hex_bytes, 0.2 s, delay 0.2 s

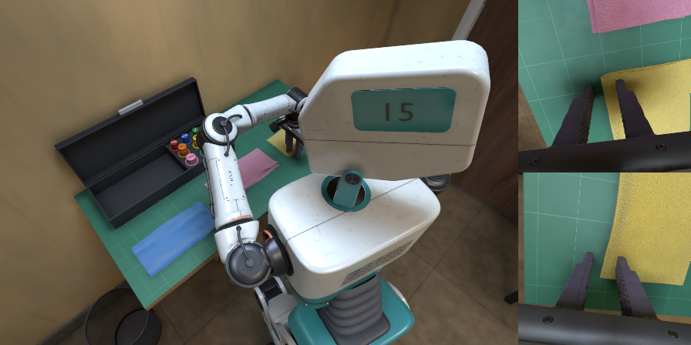R 265 852 890, -9 100 -3, -66 -4 75, 32. L 112 852 754, 4 100 9, -66 -4 75, 32. Base. Camera 1646, -1 79 61, 100 2 0

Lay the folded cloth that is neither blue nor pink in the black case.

7F8816802800800800BF87F5812801800800800BF3800800800
